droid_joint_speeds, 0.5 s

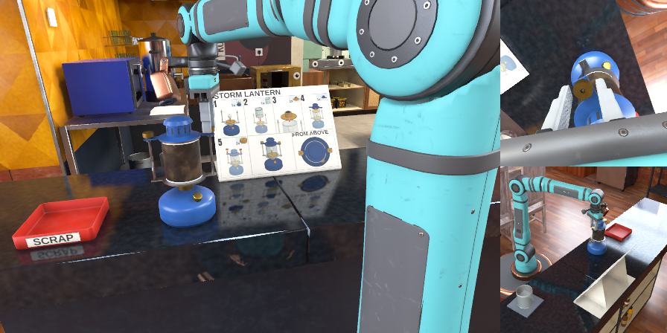R joints 3 -3 95 0 88 -57, 627 -32 1034, 0 0 -100, -80 59 0, 34. Camera -83 282 1224, 80 -48 -36, -53 -85 -3

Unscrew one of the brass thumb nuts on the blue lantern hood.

[0.00, 0.00, 0.01, 0.01, -0.01, 1.96, 0.69]
